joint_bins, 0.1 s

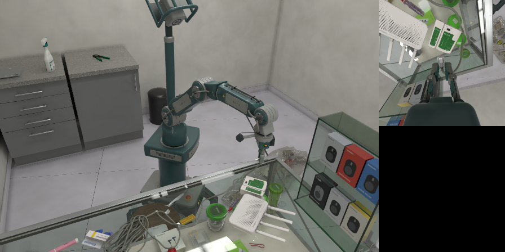R joints 34 39 52 0 87 -53, 542 -349 176, 4 -2 -100, -33 94 -3, 11. Base. Camera 587 -1352 937, -28 80 -53, 94 33 0

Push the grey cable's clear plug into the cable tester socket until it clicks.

127 136 127 133 116 141 2 128 128 128
